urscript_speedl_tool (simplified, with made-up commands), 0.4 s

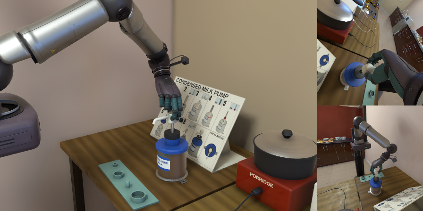R 47 409 1090, 0 100 0, 36 0 -93, 27, tips 15 26 124, 24 68 126, 5 68 125, -10 43 56, -22 41 51. Base. Camera 644, 0 33 95, 100 0 0

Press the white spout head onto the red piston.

speedl(in_tool([0.000, 0.000, 0.023, 0.00, 0.00, 0.00]), a=5)
rq_move(224)
set_thumb([0.000, 0.000, 0.000])
set_index([0.000, 0.000, 0.000])
set_middle([0.000, 0.000, 0.000])
set_ring([0.000, 0.000, 0.000])
set_little([0.000, 0.000, 0.000])
set_base([0.000, 0.000, 0.000])
